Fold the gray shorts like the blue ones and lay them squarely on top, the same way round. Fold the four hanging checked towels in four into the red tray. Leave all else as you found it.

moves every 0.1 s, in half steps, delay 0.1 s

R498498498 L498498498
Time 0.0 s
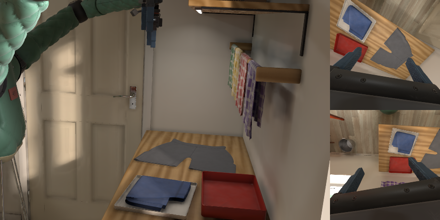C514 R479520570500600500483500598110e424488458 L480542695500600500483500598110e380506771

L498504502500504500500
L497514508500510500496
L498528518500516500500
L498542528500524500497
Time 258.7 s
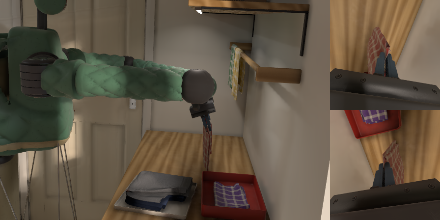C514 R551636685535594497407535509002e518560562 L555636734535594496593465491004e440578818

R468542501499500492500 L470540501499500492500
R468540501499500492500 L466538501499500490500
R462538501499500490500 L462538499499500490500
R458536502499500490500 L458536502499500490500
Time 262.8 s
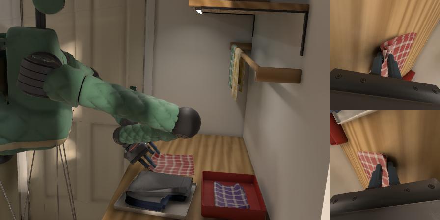C514 R489686690571570493430571506020e514601597 L494686740570571493570429493021e383601836

R498494498 L496494496
R494488499 L492488497
R486482499 L488480499
R478476500 L480474502
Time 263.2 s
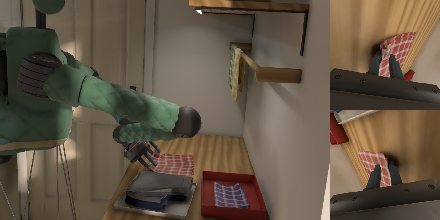C514 R488684691571571494430571506021e515601597 L493685739570571493570429493022e383601836

R476470500500500500505 L474470500500500500505
R482468500500496504500 L474468498500496504500e493478509
R492464501501492508511e509468491 L478466500501492508511
R502456500499486512500e512456479 L476454500501486512500
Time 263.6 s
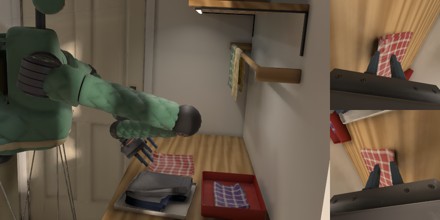C514 R484679691569572495428569505033e515599597 L488679740569572495572430495033e380597838

R506446501499482514504e513450467 L472448500499482516504
R508450503499478516500e512450459 L478450498497478516500
R510456505497476516503e511448463 L486458497497474516503
R519466506495474516500e509452461 L492466497495472516500
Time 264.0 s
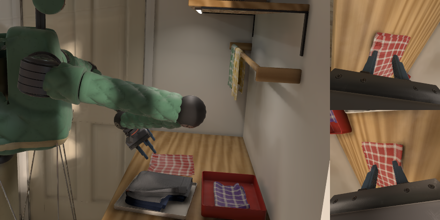C514 R486669692561579504421561494040e518589591 L483669740561579503579439506040e380593838

R525470510493470517503e507452461 L495470494493472517503
R533476509493470517500e505452461 L497474492495472514500
R539476509493472515503e505450463 L497476490495472514503
R543478510493472515500 L497478488493470517500
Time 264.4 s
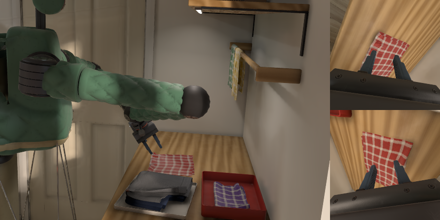C514 R492664694550586511418551474046e519578583 L483664739550586511582449525046e387593837

R545478512495470514503 L499478488493470515503
R547480512495470514500 L499482484493472515500
R549482512493472515503 L499484484493472515503
R547486512493472515500 L499486484495472516500
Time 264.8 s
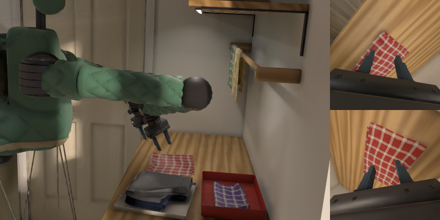C514 R502660697537591516421541455052e519569575 L483660737538591516580460545052e396596835

R547488514493470517503 L499488484495470516503
R541492514495472514500e502482498 L500492482493470515500
R539492515495472514500 L500494482493470515500
R535494513493470513500 L500496482493470511500
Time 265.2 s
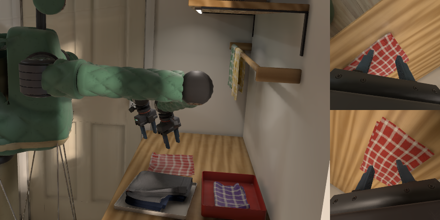C514 R512658700523595518428530437054e519564573 L483659734523596518572471563055e404598832

R531498513491468509504 L502498480491470509504
R527500514490470505500 L504500478491470507500e525512490
R529500514490470505500 L506498475488470505500
R531500513488468505500 L510500475488470505500
